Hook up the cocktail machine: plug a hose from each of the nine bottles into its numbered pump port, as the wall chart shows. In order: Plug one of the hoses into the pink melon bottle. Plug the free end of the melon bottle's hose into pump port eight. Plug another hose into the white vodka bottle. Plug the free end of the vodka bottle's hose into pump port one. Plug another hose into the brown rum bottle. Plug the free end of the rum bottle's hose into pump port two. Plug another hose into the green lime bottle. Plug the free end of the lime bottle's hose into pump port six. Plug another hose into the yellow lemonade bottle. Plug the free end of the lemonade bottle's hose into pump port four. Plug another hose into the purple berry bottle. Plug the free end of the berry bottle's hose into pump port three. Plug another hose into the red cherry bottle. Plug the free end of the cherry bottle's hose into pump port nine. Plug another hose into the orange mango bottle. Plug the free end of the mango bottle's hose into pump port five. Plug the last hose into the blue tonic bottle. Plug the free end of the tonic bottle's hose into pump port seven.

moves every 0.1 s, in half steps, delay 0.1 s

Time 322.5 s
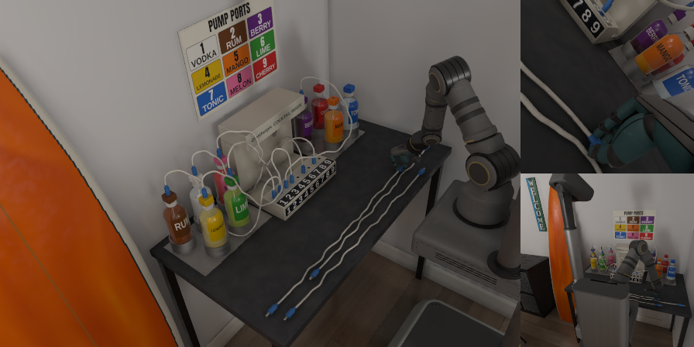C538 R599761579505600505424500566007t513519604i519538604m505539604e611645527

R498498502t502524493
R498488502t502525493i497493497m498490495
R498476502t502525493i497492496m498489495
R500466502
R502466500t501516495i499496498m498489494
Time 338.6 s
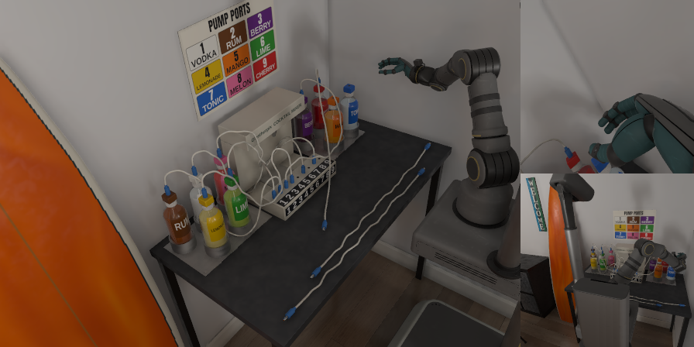C538 R595682622404522515512485598024t513521604i520558605m506558605e632637522

R578498370517426482500
R544518365526422489500
R505542362536426495500
R471562365543432500500
R439576370550440504500
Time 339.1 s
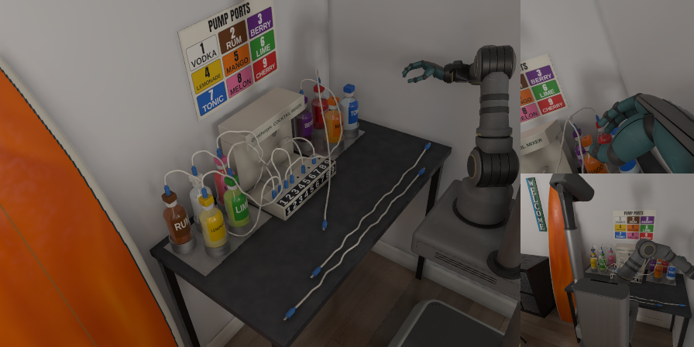C538 R606684596408532476467472590024t513521604i520558605m506558605e637637522

R416586376552450504500
R399590382554460503500
R387594384551468500500
R377594388550474494500
R372594389549480488500
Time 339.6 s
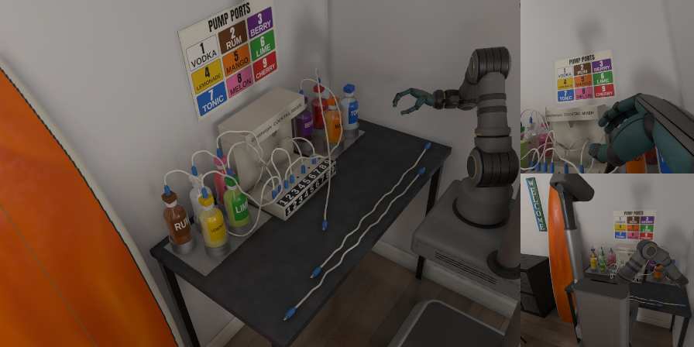C538 R590700572416541463445446564024t513521604i520558605m506558605e633639525

R366592390545484483500
R364590391544488475500
R362588391540490467500
R360584392537492462500
R360582392534492454500
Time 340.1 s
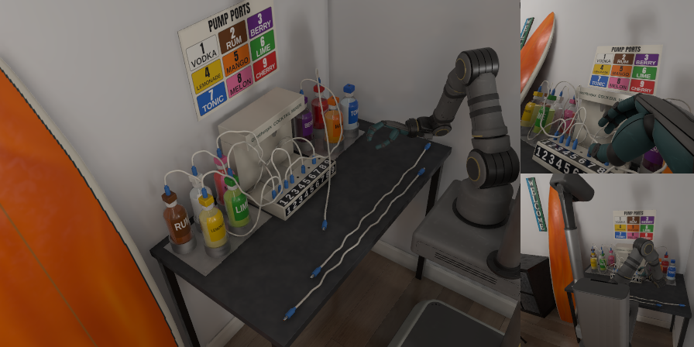C538 R565718552426561470433438541024t513521604i520558605m506558605e623637522

R360576392529492449500
R364572391525492442500
R366566392520492437500
R375562395515492432500
R384556399512492430500
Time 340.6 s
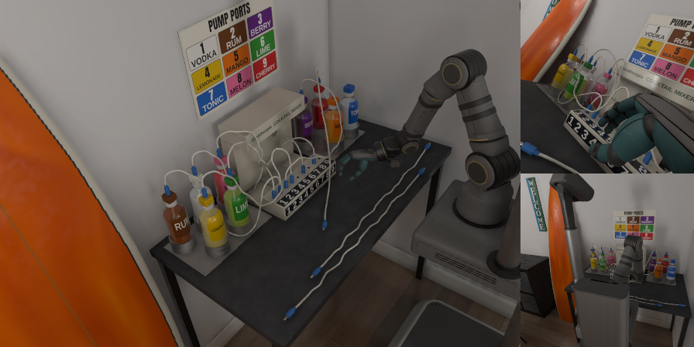C538 R540733532453586480413459527024t513521604i520558605m506558605e611635513

R401556412507492431500
R422554426506494438500
R448546453503496453500
R471534477502498471500
R486520493501500485500
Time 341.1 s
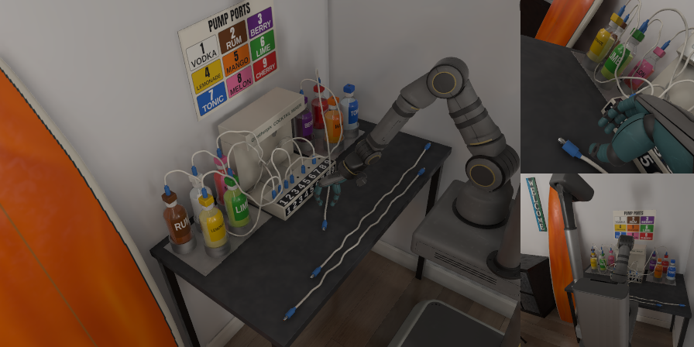C538 R525744517492598482402496522024t513521604i520558605m506558605e602639512

hold
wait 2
R502500502
hold
hold
R500512502
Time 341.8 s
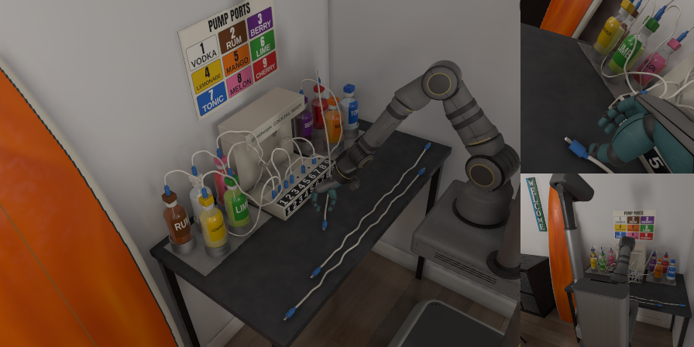C538 R524746516496598483402500522024t513521604i520558605m506558605e601640513

R500526502498500500500
R502548502496500501500
R503562504494500501500
R503572504492500502500
R503572504
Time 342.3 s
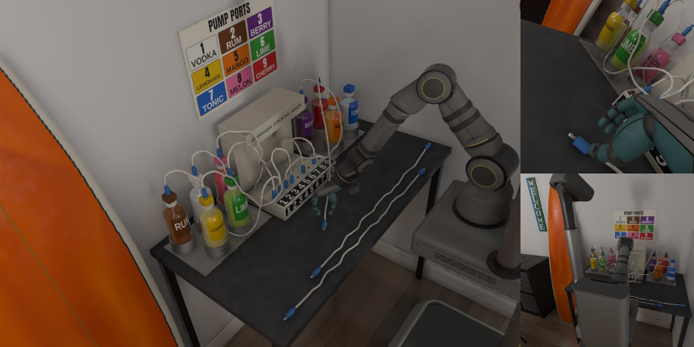C538 R524753516496598481402500522024t513521604i520558605m506558605e595644513

R502560502
R500542502498500500500
hold
hold
R502504502
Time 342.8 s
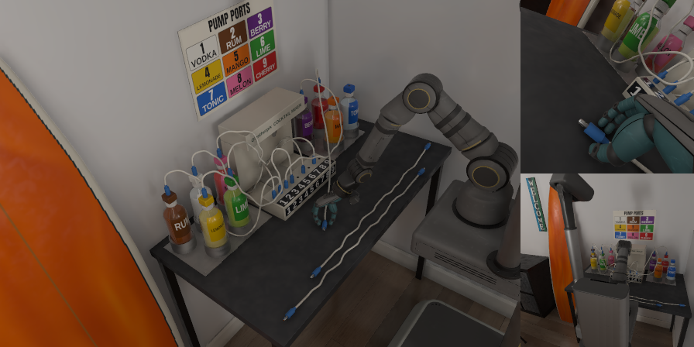C538 R524762516495598478402500521024t513521604i520558605m506557605e590649514

hold
Rm499501501
Rt500502500i500498500m499498501
Rt500504500i500495500m500496500
Rt500504500
Rt500504500i500495500m500495500
Rt500503500i500495500
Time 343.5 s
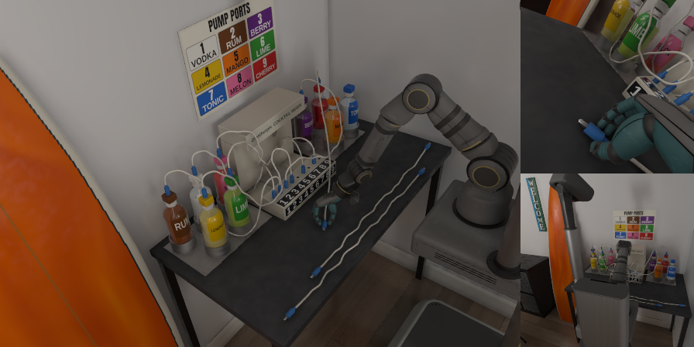C538 R524762517495598479402500521016t513525604i520553605m506554605e590649514

Rt500503500i500495500m499496501
Rt500502500m499496501
Rt500499500i499500500m500496501
Rm500495500
Rm500495500
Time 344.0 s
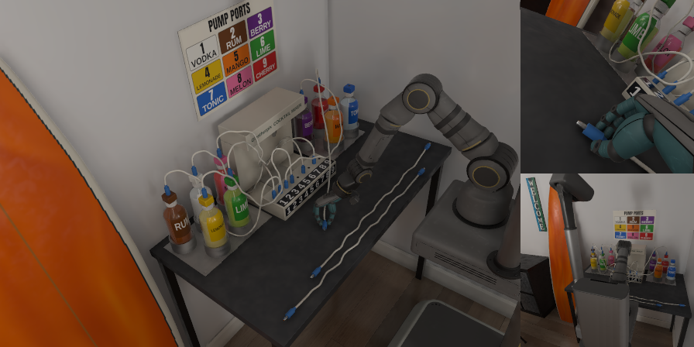C538 R524762517495598479402500521013t513525605i520551606m506549605e590649514

Rm500495500
Rt500502500i500498500m499500500
Rt500510498i500495499m500498499
Rt501517495i499492497m499495497
Rt502521492i498490496m499491496
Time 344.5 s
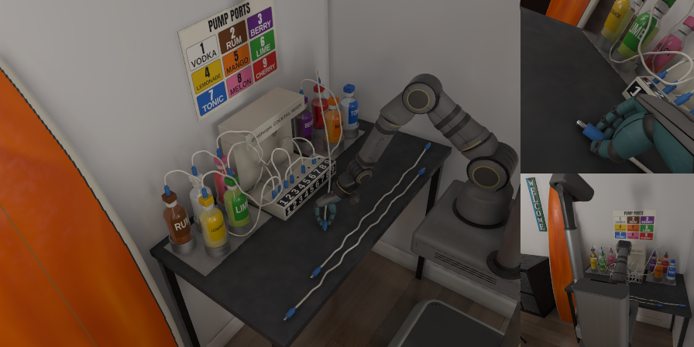C538 R524762517495598479402500521009t513527604i520549606m505547605e590649514

R502498500t502519493
R502492500t502519493i498489496
R502482502m500491496
R500470502t502517494i499491497m500492497
R500464502t501514495i499492497m500493497
